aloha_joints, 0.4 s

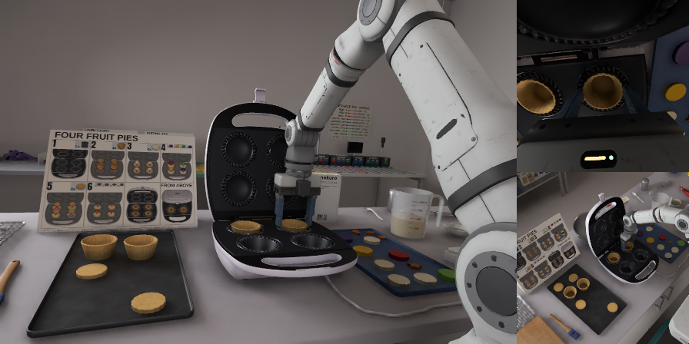R joints 5 35 94 0 51 -1, 630 -50 83, 1 0 -100, -7 -100 0, 73. Torso joints 531. Base. Camera -102 352 327, 92 -37 -15, -36 -93 7
[0.090, 0.604, 1.644, 0.006, 0.888, -0.021, 0.66, 0.531, 0.000, 0.000, 0.000]

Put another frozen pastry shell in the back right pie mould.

[0.092, 0.605, 1.644, 0.009, 0.888, -0.025, 0.78, 0.531, 0.000, 0.000, 0.000]
